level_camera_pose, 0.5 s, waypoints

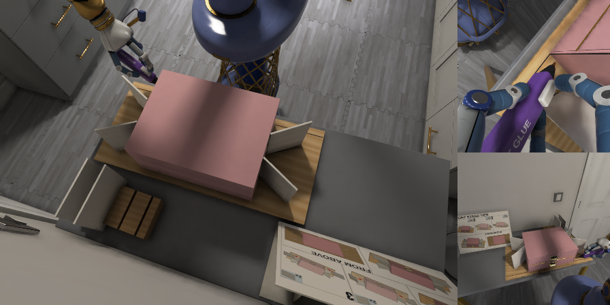R -286 705 557, 40 88 -25, -10 -23 -97, 35, tips 0 -14 147, 30 18 147, -20 19 146. Base. Camera 807, -4 93 36, 100 4 0
R429676389540588475490477403035t500500500i500500500m500500500 B500500500

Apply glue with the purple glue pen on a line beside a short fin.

R430678389540588475490477403020t500514493i500499500m512484492
